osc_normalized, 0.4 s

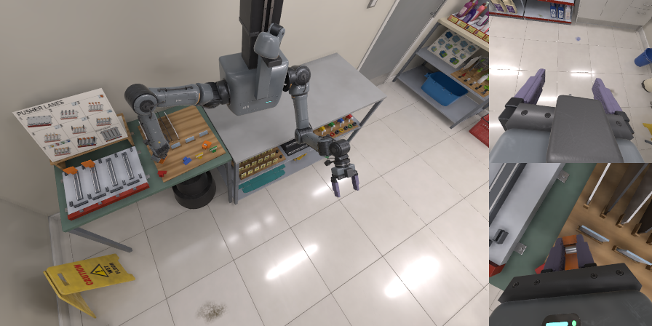R 42 -621 910, -40 -28 -87, -74 65 13, 25. L 674 219 1147, 78 0 -62, 0 -100 0, 94. Base. Camera 867 -402 2075, -45 20 -87, 34 94 4

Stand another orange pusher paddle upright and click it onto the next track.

[0.011, 0.003, 0.030, 0.392, -0.188, 0.067, 0.99, 0.000, 0.000, 0.000, 0.000, 0.000, 0.000, -1.00, 0.000, 0.000, 0.000]
